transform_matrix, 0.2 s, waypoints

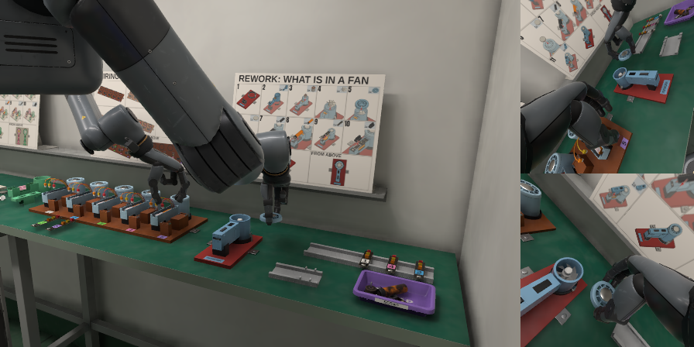R 531 77 91, 1 0 -100, 61 79 0, 49, tips 17 13 124, 26 78 125, 6 78 124, -14 42 57. L 299 206 129, 0 0 -100, -100 -6 0, 37, tips 17 -20 123, 26 -73 125, 6 -73 125, -13 -40 66. Base. Camera 68 -716 418, 46 86 -23, 88 -47 2
right matrix: -0.791 0.612 0.008 0.531 0.612 0.791 -0.003 0.077 -0.008 0.002 -1.000 0.091; gripper: 0.049; thumb: 0.017 0.013 0.124; index: 0.026 0.078 0.125; middle: 0.006 0.078 0.124; ring: -0.014 0.042 0.057
left matrix: 0.055 -0.998 0.002 0.299 -0.998 -0.055 0.002 0.206 -0.002 -0.002 -1.000 0.129; gripper: 0.037; thumb: 0.017 -0.020 0.123; index: 0.026 -0.073 0.125; middle: 0.006 -0.073 0.125; ring: -0.013 -0.040 0.066
base: 0.000 0.000 0.000

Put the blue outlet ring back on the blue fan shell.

right matrix: -0.931 0.365 0.003 0.514 0.365 0.931 0.002 0.094 -0.002 0.003 -1.000 0.097; gripper: 0.034; thumb: 0.021 0.048 0.115; index: 0.024 0.059 0.121; middle: 0.006 0.061 0.120; ring: -0.013 0.042 0.057
left thumb: 0.016 -0.021 0.123; index: 0.026 -0.074 0.124; middle: 0.006 -0.074 0.124; ring: -0.013 -0.041 0.066
